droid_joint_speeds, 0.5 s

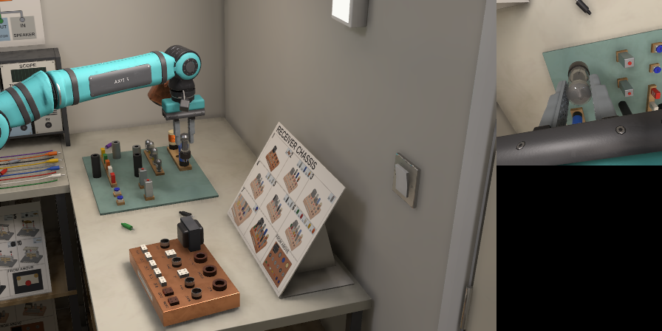R joints 48 10 79 1 91 -75, 529 -523 196, 1 0 -100, -45 89 0, 28. Base. Camera -1236 -869 948, 90 8 -42, 9 -100 0

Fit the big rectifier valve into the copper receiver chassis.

[0.34, -0.14, 0.15, 0.00, -0.01, -0.37, 0.80, 0.000, 0.000, 0.000]
